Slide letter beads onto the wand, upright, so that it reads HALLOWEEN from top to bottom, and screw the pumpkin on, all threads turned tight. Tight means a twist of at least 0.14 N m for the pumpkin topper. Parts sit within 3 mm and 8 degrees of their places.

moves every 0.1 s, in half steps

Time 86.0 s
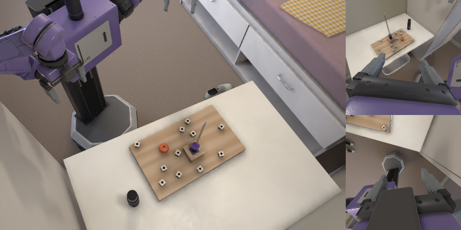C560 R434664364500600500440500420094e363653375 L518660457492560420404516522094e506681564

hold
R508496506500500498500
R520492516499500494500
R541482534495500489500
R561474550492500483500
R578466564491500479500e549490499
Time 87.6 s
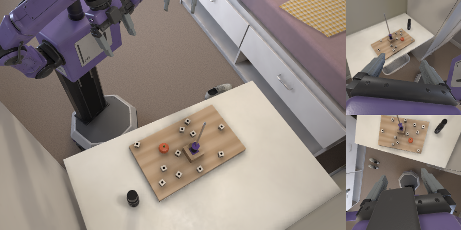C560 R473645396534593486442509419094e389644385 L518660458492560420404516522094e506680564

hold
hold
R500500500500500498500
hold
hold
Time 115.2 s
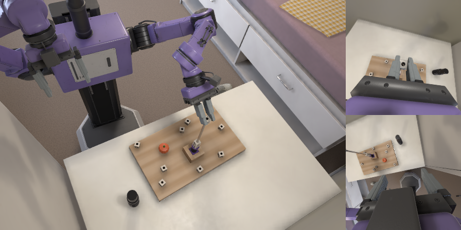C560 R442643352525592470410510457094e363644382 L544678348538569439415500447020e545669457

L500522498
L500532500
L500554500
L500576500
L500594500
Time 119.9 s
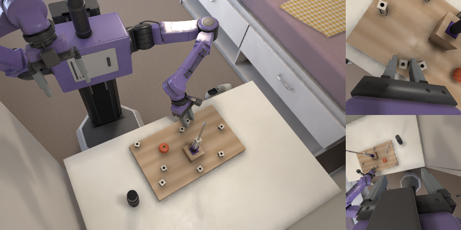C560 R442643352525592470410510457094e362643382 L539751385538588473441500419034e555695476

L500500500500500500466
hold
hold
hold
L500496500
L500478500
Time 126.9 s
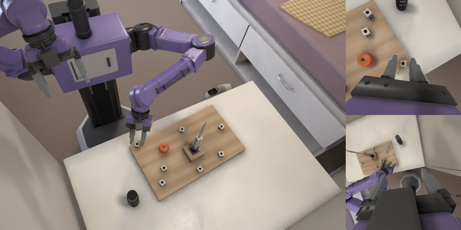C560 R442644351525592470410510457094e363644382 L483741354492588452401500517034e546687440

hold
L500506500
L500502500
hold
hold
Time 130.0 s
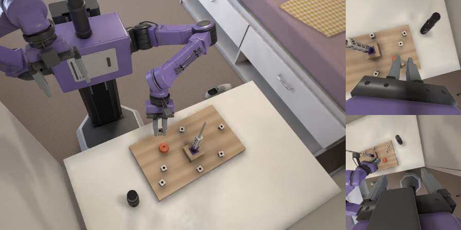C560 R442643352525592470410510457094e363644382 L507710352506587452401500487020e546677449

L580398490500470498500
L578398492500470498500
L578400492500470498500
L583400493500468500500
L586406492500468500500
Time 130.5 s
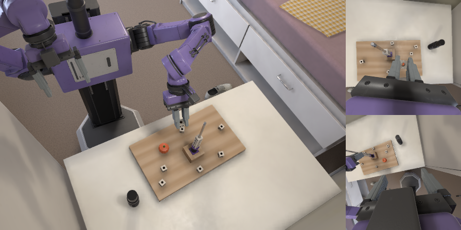C560 R442643352525592470410510457094e363644382 L525688350517587455406500465020e542668449

L590416491500470498500
L584440491500474498500
L570470492500480498500
L550496495500486498500
L528514498
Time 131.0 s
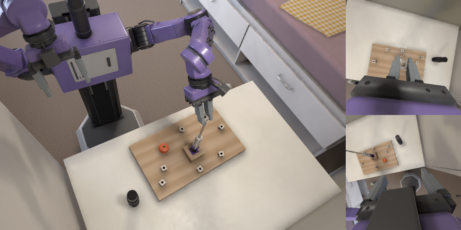C560 R442644351525592470410510457094e363644382 L542676348525587458415500448020e537663447

L512518499
L502514500
L498508500
hold
hold
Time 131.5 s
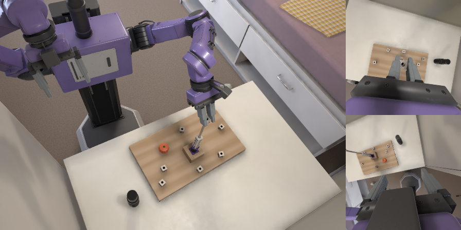C560 R442643351525592470410510457094e363644382 L543679348526587459415500447020e538664447

L500500500
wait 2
L500504500
L498510500
L500520500
L500530500
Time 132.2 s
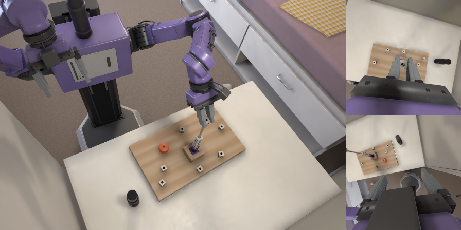C560 R442644352525592470410510457094e363644382 L543681348526587459415500447020e539665448

L500552500
L500574500
L500590500500500502500
L500594500
L500588500
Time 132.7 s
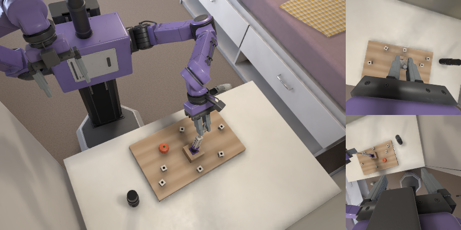C560 R442643352525592470410510457094e363644382 L543698348526587459415500447020e544671450

L500578500
L498558500
L498538502
L498520502
L500510500500500500514
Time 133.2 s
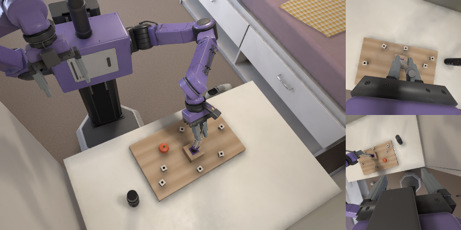C560 R442644351525592470410510457094e363644382 L543708348525587459415500447020e547676451

hold
hold
L500500500
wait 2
L486498522
L475498543
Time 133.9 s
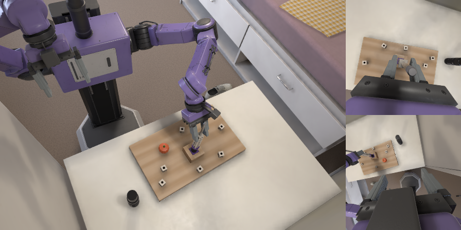C560 R442644351525592470410510457094e363644382 L542709350525588459415500447034e547677452

L465512561500510500500
L462532568500522500500
L466566567502542500500
L471592562502556500500
L475610559502564502500
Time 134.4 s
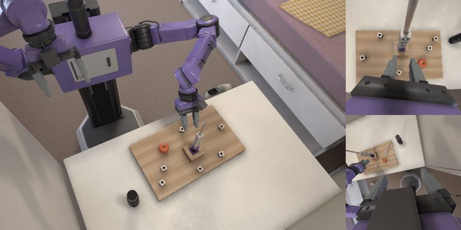C560 R442643352525592470410510457094e363644382 L535720364515587454405501470034e552684466

L475614559502566502500
L476604555502558502500
L480592546502548500500
L486568530500532502500
L493548514
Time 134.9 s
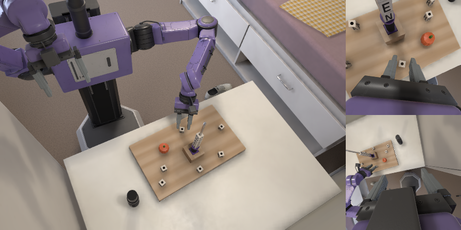C560 R442643352525592470410510457094e363644382 L530740374496588452400500508034e555697480

L497526505500506500500
L498514500
hold
L500500500
hold
hold
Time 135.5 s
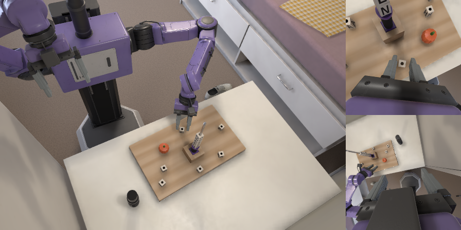C560 R442643352525592470410510457094e363644382 L530743374496588452400500509034e555698481

L500514500
L500530500
L500538500
L500534500
L500524502
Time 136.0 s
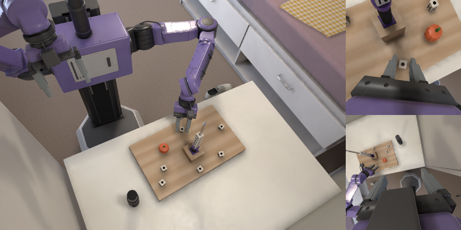C560 R442644351525592470410510457094e363644382 L530749374496588452400500509034e555699481

L500516500
L500508500
hold
hold
L500500500500500502466
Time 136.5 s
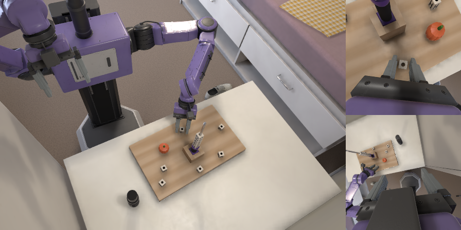C560 R442644351525592470410510457094e363644382 L530751374496588452400500509029e555700481

hold
hold
hold
L498496500
L500474500
L500446498500498500500
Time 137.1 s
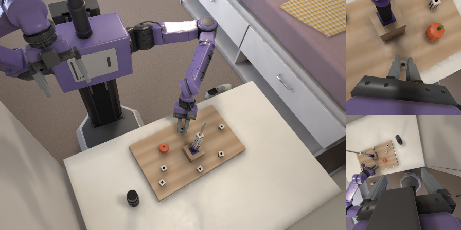C560 R442644351525592470410510457094e363644382 L530750374495588453400499509020e555699481

L506410490500490500500
L510388481500482498500
L514372472500474498500e497456460
L515370466500470500500e495450452
L516370463500468500500e492446446
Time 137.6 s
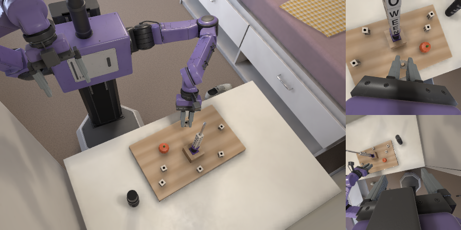C560 R442644352525592470410510457094e363644382 L533726370502588452400500495020e554692476

L518370463500468500500
L519368465500468500500
L519368465500468500500
L517370465500468498500
L518372461500466498500
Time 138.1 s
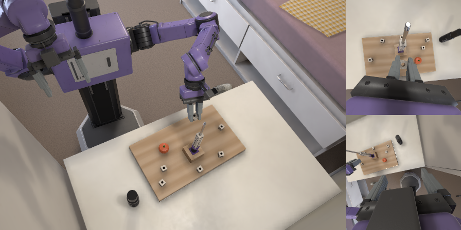C560 R442643352525592470410510457094e363644382 L537697362513588455404499471020e550677463

L522376454500466498500
L527388447500466500500
L528420444500470498500
L527458447498476498500
L520496461498486498500
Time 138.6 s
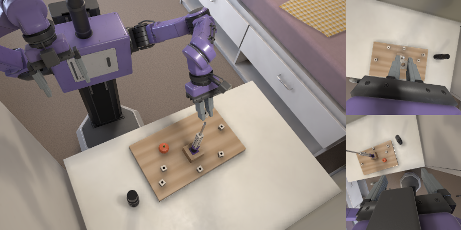C560 R442644351525592470410510457094e363644382 L542676351524588460414500449020e538663449

L512516479
L506520492
L502512500
L500506500
hold
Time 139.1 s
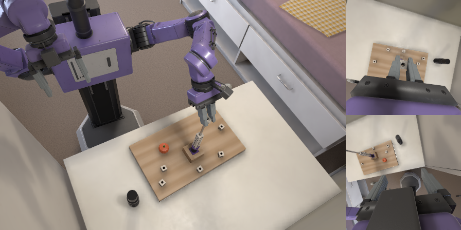C560 R442643352525592470410510457094e363644382 L543678348525588459415500447020e538664447

hold
hold
hold
L500506502
L498512500
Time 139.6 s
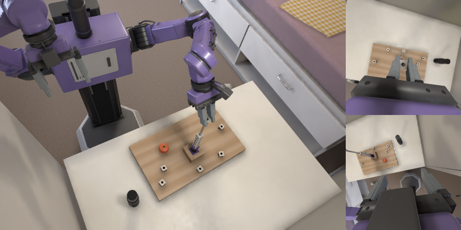C560 R442643352525592470410510457094e363644382 L543679348525588460415500447020e538664447

L498524500
L500536500
L500560500
L502580500
L500592500
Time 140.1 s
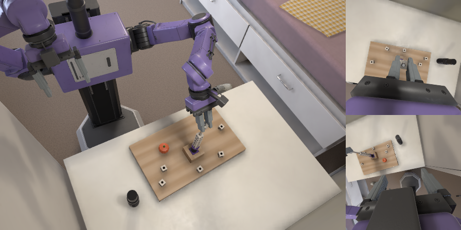C560 R442643352525592470410510457094e363644382 L543691348525588459415500447020e542669448

L500588500
L498568500
L500546500
L498524500
L500512500500500500514
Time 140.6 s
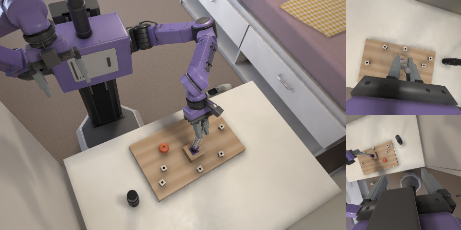C560 R442644351525592470410510457094e363644382 L543703348525588459415500447023e546674450

hold
hold
L500500502
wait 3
L486498520
L476496540500502500500
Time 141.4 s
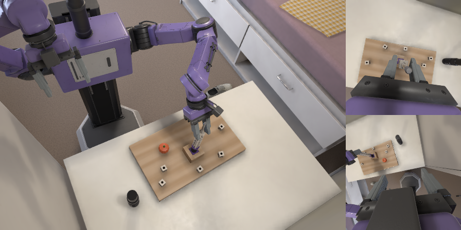C560 R442644351525592470410510457094e363644382 L543703349525588460415500447034e546675451

L475498561502512500500
L487504567502524500496
L507514564502542500500
L524522558502554500500
L538526551502564500500
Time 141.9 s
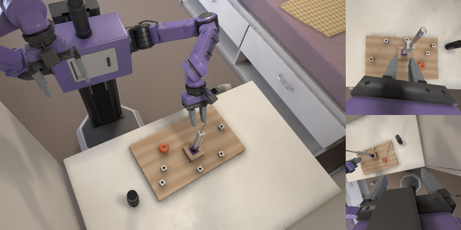C560 R442643352525592470410510457094e363644382 L541705362517588456406501466030e551680465

L543530545502566502500
L549532536502566502500
L553534525502566500500
L563536504502564500500
L569540480504560499500
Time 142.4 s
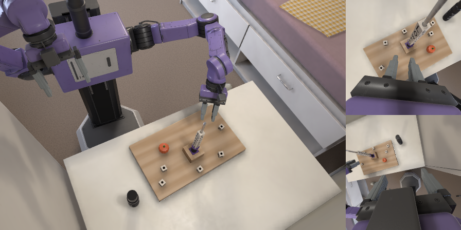C560 R442643352525592470410510457094e363644382 L552712369493589454401500516030e554689474

L574542446502554500500
L568546421502548498500
L551548400502544498500
L530550388502542498500
L498552385500540498500
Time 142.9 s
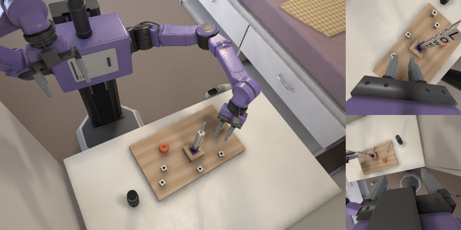C560 R442643352525592470410510457094e363644382 L566722353477590462414499551030e551686452

L471556390500540498500
L440562407500538498500
L419564424500536498500
L416564446500530498500
L423558460500524500500
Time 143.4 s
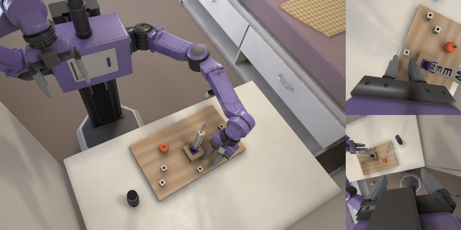C560 R442644351525592470410510457094e363644382 L554735333468590470432500573030e541691428

L450548479500514500500
L473536490
L491522498
L498512500
L500506500
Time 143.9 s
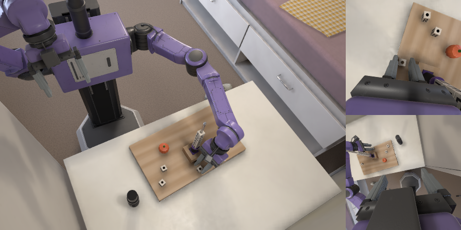C560 R442644352525592470410510457094e363644382 L547743331466590472436500577030e540694426

hold
hold
hold
hold
L498514500
L498528498
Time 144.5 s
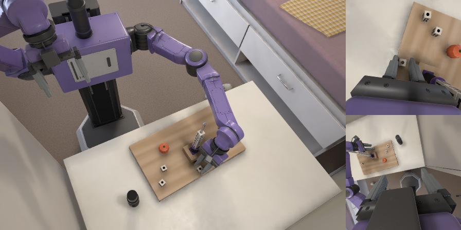C560 R442643352525592470410510457094e363644382 L547744330466590472436500577030e540695426

L498536498
L500532500
L500522500
L500514502
L500508500
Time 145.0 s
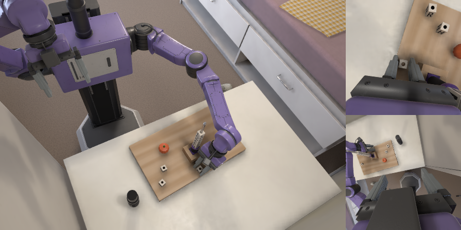C560 R442644351525592470410510457094e363644382 L547750330466590472436500577030e540698426

hold
L500502500
hold
L500500500500502500470
hold
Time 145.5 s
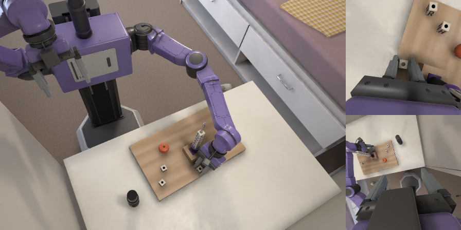C560 R442644351525592470410510457094e363644382 L547751330466590472436500577020e540698426

hold
hold
L500496500
L500474502
L503446503500498500500
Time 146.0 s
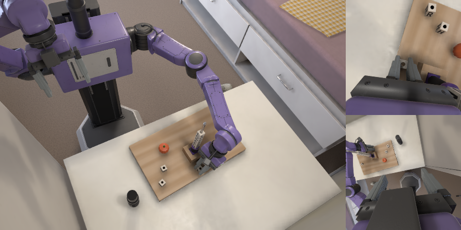C560 R442644351525592470410510457094e363644382 L547749330466590472437500578020e540698425

L513416511500496500500
L525396519500490500500
L532380523500482500500
L531372520500472500500
L521368510500464500500
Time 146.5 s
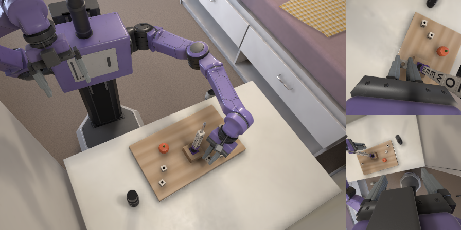C560 R442644352525592470410510457094e363644382 L553724334469590468428500569020e541688429

L513368501500458500500
L503372493500454500500
L500378490500452500500
L499382488500452500500
L500384490500452500500
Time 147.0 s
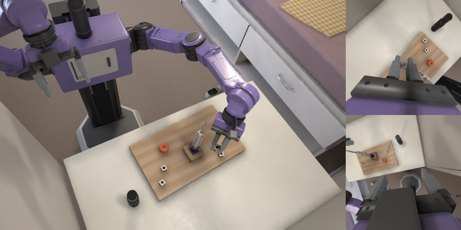C560 R442644352525592470410510457094e363644382 L554697333482590460408500540020e536676429

L498390492500452500500
L495398495500452498500
L490414502500452498500
L488428511500454500500
L486448522500454500500
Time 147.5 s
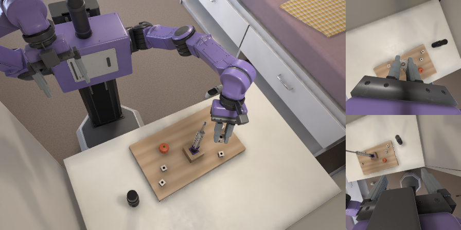C560 R442644351525592470410510457094e363644382 L552677333498590456400500504020e526666426

L484462528500454500500
L481478535500452500500
L476486538500452500500
L475498545500452500500
L472504548500454500500
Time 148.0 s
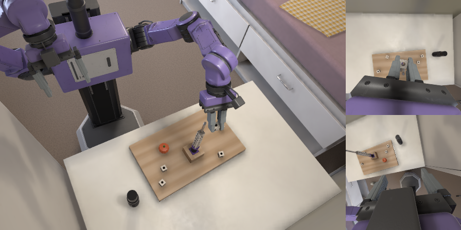C560 R442644351525592470410510457094e363644382 L547673341515590458405500468020e530660438

L474514547500456502500
L477520542500460502500
L484526530500472502500
L490528519500484500500
L495522507
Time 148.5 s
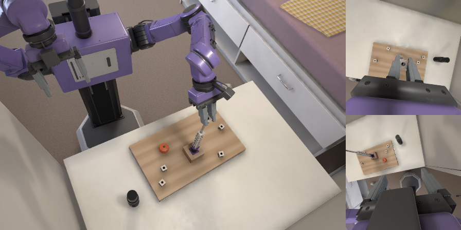C560 R442643352525592470410510457094e363644382 L543678348523589462415500447020e533659447

L498514502502498500500
hold
hold
hold
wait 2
L500504500
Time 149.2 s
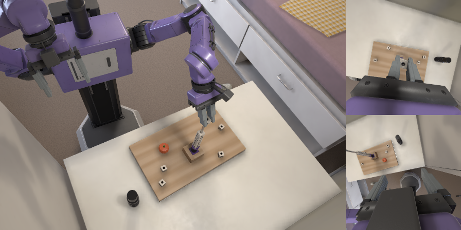C560 R442644352525592470410510457094e363644382 L543679348524590463415500447020e534659447

L498510502
L498518502
L498526502e517516504
L500546500
L500566500
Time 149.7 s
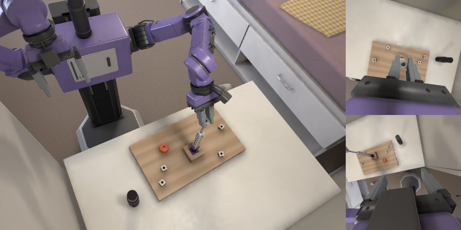C560 R442643352525592470410510457094e362643382 L543683349524590463415500447020e537661448

L500576500
L500572500
L498552500
L498534500
L498516500
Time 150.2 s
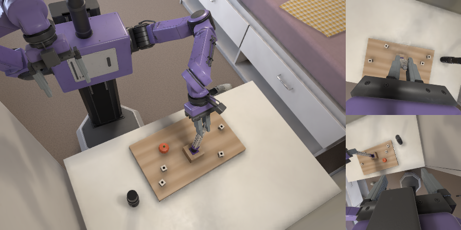C560 R442644351525592470410510457094e362643382 L543697349524590463415500447020e541667450

L500510500498498500514
hold
hold
hold
hold
hold
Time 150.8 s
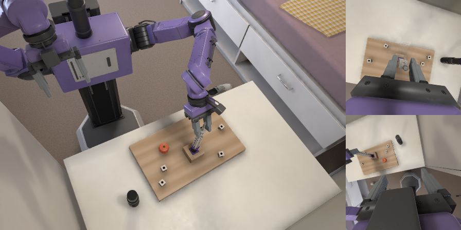C560 R442644351525592470410510457094e362643382 L543698349524589462416500446034e542667450

L486496522
L475496543500502500500
L475504561500504500500
L488520564502508500500
L518548561502512502500
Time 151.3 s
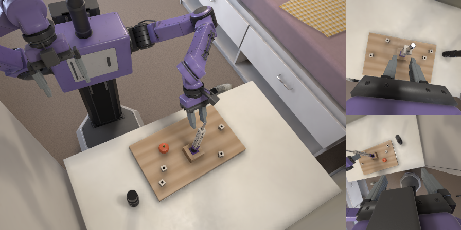C560 R442643352525592470410510457094e362643382 L539700359523589462414500449034e544668458

L547574551502516502500
L570594529500520502500
L579600504500522500500
L583600477502524500500
L582594454502524500500
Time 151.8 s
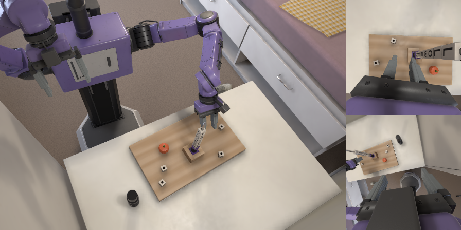C560 R442643352525592470410510457094e362644382 L555720361516590459407500463034e551681467

L581590440500522500500
L579588435500522500500
L572584440500520500500
L562576449500518500500
L541560464
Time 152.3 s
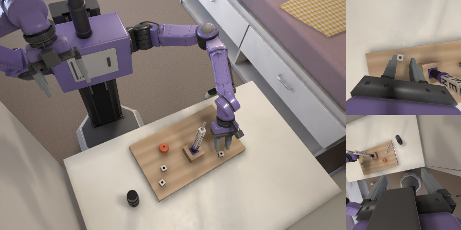C560 R442644351525592470410510457094e362644382 L571739349509590458402499478034e552686456

L522540479498506498500
L506522490
L500510498
hold
hold
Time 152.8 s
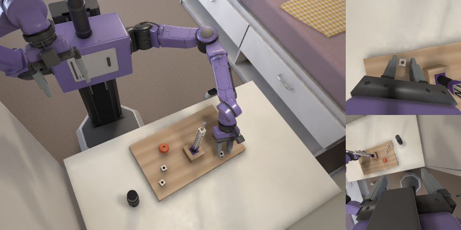C560 R442643352525592470410510457094e362643382 L572743347509590457402500480034e552689453

hold
hold
L500514498
L500530498
L500540500
L500534500
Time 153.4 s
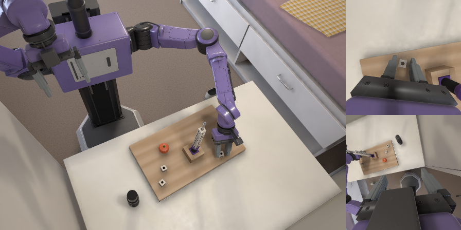C560 R442644351525592470410510457094e362643382 L572748347509590457402500480034e552690453

L500524500
L500516500
hold
hold
hold
